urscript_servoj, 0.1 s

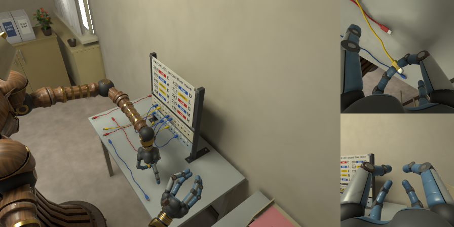R joints 87 90 -120 112 82 53 131, 714 -445 1199, 82 38 42, 57 -51 -64, 49, tips 0 -34 179, 35 0 179, 0 34 179, -35 0 179. L joints 14 82 -100 92 82 -80 -95, 638 -89 872, -1 -1 -100, 100 10 -1, 9, tips 0 14 162, 124 0 173, 0 -15 162, -120 0 175. Torso joints 323. Base. Camera 374 -921 2049, 33 68 -65, 91 -42 2
servoj([1.5179, 1.5759, -2.0920, 1.9621, 1.4272, 0.9218, 2.2900]) # right
rq_move(191) # right
set_thumb([0.000, -0.034, 0.179]) # right
set_index([0.035, 0.000, 0.179]) # right
set_middle([0.000, 0.034, 0.179]) # right
set_ring([-0.035, 0.000, 0.179]) # right
servoj([0.2432, 1.4377, -1.7491, 1.6035, 1.4338, -1.3879, -1.6600]) # left
rq_move(243) # left
set_thumb([0.000, 0.014, 0.162]) # left
set_index([0.124, 0.000, 0.173]) # left
set_middle([0.000, -0.015, 0.162]) # left
set_ring([-0.120, 0.000, 0.175]) # left
set_torso([0.323])
set_base([0.000, 0.000, 0.0000])

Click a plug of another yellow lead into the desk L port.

servoj([1.5177, 1.5759, -2.0917, 1.9626, 1.4281, 0.9210, 2.2893]) # right
servoj([0.2944, 1.4898, -1.6846, 1.6490, 1.5489, -1.4632, -1.6867]) # left
rq_move(255) # left
set_thumb([0.000, 0.004, 0.155]) # left
set_index([0.120, 0.000, 0.175]) # left
set_middle([0.000, -0.001, 0.152]) # left
set_ring([-0.116, 0.000, 0.177]) # left
set_base([0.000, 0.000, -0.0001])
